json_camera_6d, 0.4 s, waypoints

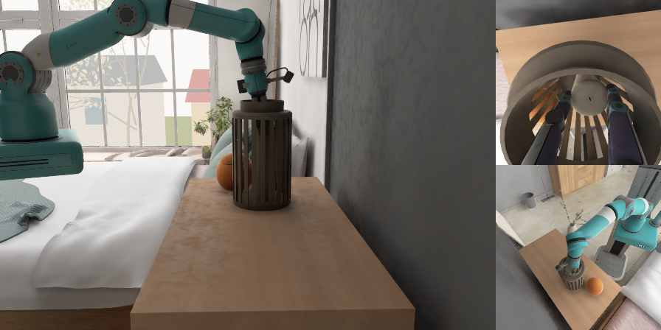R 40 -96 1052, 20 96 20, -4 21 -98, 47, tips 0 -15 131, 10 46 130, -10 46 130. Camera 320, -1 -98 -21
{"arm": {"position": [0.040, -0.096, 1.052], "rotation": [0.980, -0.183, -0.078, -0.038, 0.212, -0.977], "gripper": 0.047, "thumb": [0.000, -0.015, 0.131], "index": [0.010, 0.046, 0.130], "middle": [-0.010, 0.046, 0.130]}}

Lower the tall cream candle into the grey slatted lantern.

{"arm": {"position": [0.040, -0.097, 1.051], "rotation": [0.980, -0.184, -0.078, -0.038, 0.211, -0.977], "gripper": 0.063, "thumb": [0.000, -0.030, 0.130], "index": [0.010, 0.049, 0.128], "middle": [-0.010, 0.049, 0.128]}}
